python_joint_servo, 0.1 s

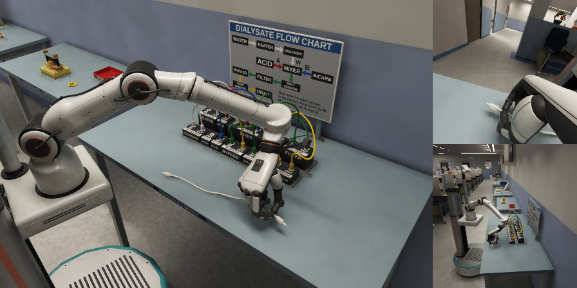R joints 33 57 59 -67 102 127, 535 -505 40, 6 -34 -94, -99 -10 -3, 0, tips 26 56 155, 27 74 157, 10 61 93, -14 58 83, -30 58 75. Torso joints 524. Base. Camera 0 -1036 836, 45 68 -57, 82 -58 -5
arm.servo_j([0.579, 0.999, 1.037, -1.168, 1.777, 2.213])
arm.gripper.move(0.000)
arm.move_thumb(0.026, 0.056, 0.155)
arm.move_index(0.027, 0.074, 0.157)
arm.move_middle(0.010, 0.061, 0.093)
arm.move_ring(-0.014, 0.058, 0.083)
arm.move_little(-0.030, 0.058, 0.075)
torso.move(0.524)
base.move(0.000, 0.000, 0.000)

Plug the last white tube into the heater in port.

arm.servo_j([0.566, 0.932, 1.125, -1.162, 1.760, 2.192])
arm.move_thumb(0.027, 0.075, 0.144)
arm.move_index(0.030, 0.056, 0.146)
arm.move_middle(0.009, 0.063, 0.090)
arm.move_ring(-0.015, 0.059, 0.080)
arm.move_little(-0.030, 0.059, 0.073)
